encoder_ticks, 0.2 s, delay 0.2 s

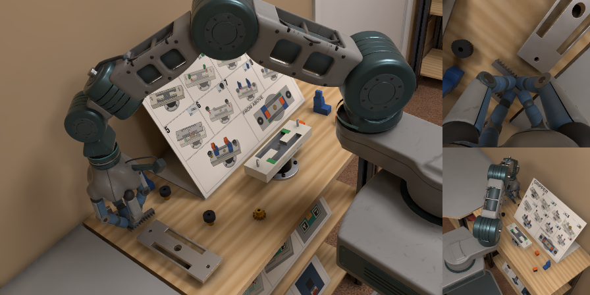R joints 2 -51 52 74 0 54 -40, 542 360 33, 0 0 -100, 1 100 0, 9, tips 0 -14 157, 12 0 158, 0 14 158, -12 0 157. Torso joints 586. Base. Camera -123 581 722, 62 -46 -64, -68 -72 -14
2067,1470,2637,2889,2047,2665,1589,9,0,-14,157,12,0,158,0,14,158,-12,0,157,586,0,0,2048

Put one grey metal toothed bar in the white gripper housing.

2071,1466,2627,2896,2047,2668,1590,0,0,-4,152,-3,0,149,0,-2,149,3,0,149,587,0,0,2048
